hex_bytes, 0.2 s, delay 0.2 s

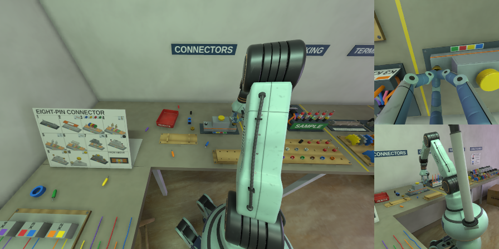R 298 531 562, 0 100 0, -79 0 61, 0, tips 0 -6 146, 4 4 146, -6 2 145. Base. Head -45 45. Camera 609, 0 71 71, 100 0 0

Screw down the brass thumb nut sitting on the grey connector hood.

7FF7F48008087FAD48D0C800800800800800800800800800800800800800800
